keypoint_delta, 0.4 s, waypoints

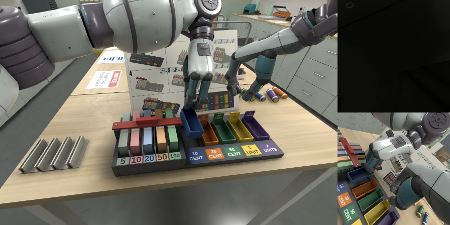R 205 215 363, 0 100 0, -61 0 80, 14, tips 21 41 153, 29 75 155, 6 75 154. L 60 248 360, -13 99 -7, -16 5 99, 0, tips 22 -49 152, 29 -67 154, 6 -66 155. Base. Head -7 39. Camera 367, 0 62 78, 100 0 0

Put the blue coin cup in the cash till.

R500500500503499496497499503t500500499 L502517499501501502500501502t501485494i500511495m501506497 B500500500
